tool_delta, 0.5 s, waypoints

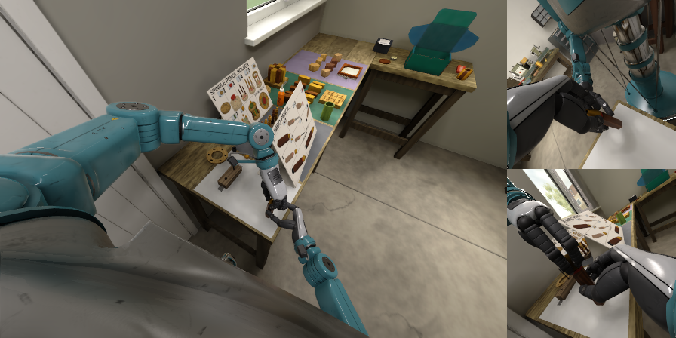R 63 579 267, -85 19 50, 50 -1 86, 17, tips 17 29 124, 23 62 126, 7 61 125. L 58 528 265, -1 100 0, -56 -1 83, 13, tips 16 -31 124, 24 -56 125, 6 -61 125. Base. Head 25 53. Camera 668, 0 80 60, 100 0 0

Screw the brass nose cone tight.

R500500500500500499486t501522492i499489496m498490495 L502501498500500621488t501482494i498510496m499510496 B500500500 E499500
